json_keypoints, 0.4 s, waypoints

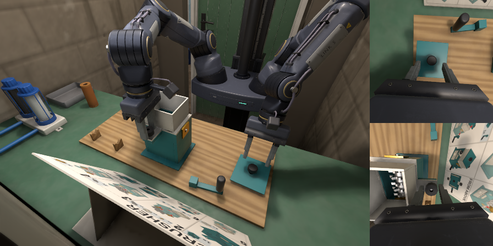R 636 -123 183, 0 0 -100, 99 14 0, 37. L 507 175 79, 34 -2 -94, -5 -100 0, 56. Camera 917 147 513, -68 -37 -63, -46 89 -2
{"right": {"points": [636.2, -123.4, 303.5, 607.6, -127.2, 183.5, 664.2, -119.5, 183.4]}, "left": {"points": [466.1, 176.4, 191.9, 505.3, 136.7, 79.1, 509.1, 212.4, 79.3]}}

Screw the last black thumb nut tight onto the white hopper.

{"right": {"points": [636.6, -123.0, 302.6, 623.0, -148.2, 182.6, 649.0, -97.4, 182.6]}, "left": {"points": [466.1, 176.6, 191.8, 505.3, 136.9, 79.0, 509.1, 212.6, 79.2]}}
